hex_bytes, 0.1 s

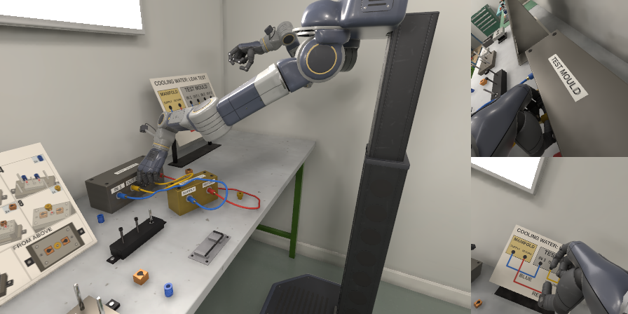R 1 49 1156, -50 87 -7, -79 -41 46, 15, tips 17 25 106, 17 68 107, 7 43 74, -10 40 66, -22 39 59. L -314 437 860, -7 99 15, 43 -10 90, 1, tips 15 -35 105, 18 -59 107, 6 -45 63, -10 -43 56, -22 -42 51. Base. Camera 1324, 0 36 93, 100 0 0

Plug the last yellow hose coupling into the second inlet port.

800800800800800800D74800800800800800800800800800800800800800800800800800800800800800FFF800800800800800800800800800800800800800800800800800800
